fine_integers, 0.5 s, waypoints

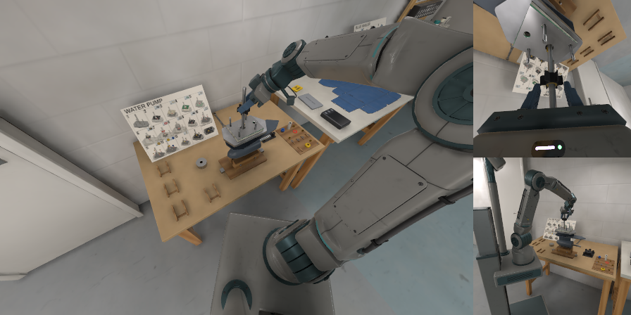R 488 210 376, 9 64 -77, -99 14 0, 47. Base. Head 9 55. Camera -5 161 741, 57 9 -82, 15 -99 0
48841,21037,37553,-16738,19219,6109,4724,0,0,0,1525,9577

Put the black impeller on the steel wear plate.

48859,21041,31943,-16738,19232,6089,4651,17,0,-1,1527,9577
